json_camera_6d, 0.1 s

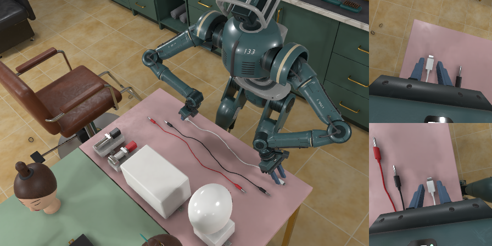R 6 -37 1831, -21 37 90, 70 -59 41, 32. L 419 243 1529, 48 81 34, -70 59 -41, 32. Base. Camera 1372, -10 -66 -75
{"right": {"position": [0.006, -0.037, 1.831], "rotation": [-0.682, -0.719, 0.136, 0.699, -0.586, 0.409], "gripper": 0.032}, "left": {"position": [0.419, 0.243, 1.529], "rotation": [0.537, 0.042, -0.843, -0.695, 0.588, -0.414], "gripper": 0.032}, "base": [0.000, 0.000, 0.000]}

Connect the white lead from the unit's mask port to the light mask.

{"right": {"position": [0.007, -0.031, 1.838], "rotation": [-0.683, -0.718, 0.138, 0.699, -0.586, 0.410], "gripper": 0.032}, "left": {"position": [0.420, 0.249, 1.536], "rotation": [0.537, 0.042, -0.843, -0.695, 0.588, -0.414], "gripper": 0.032}, "base": [0.000, 0.000, 0.000]}
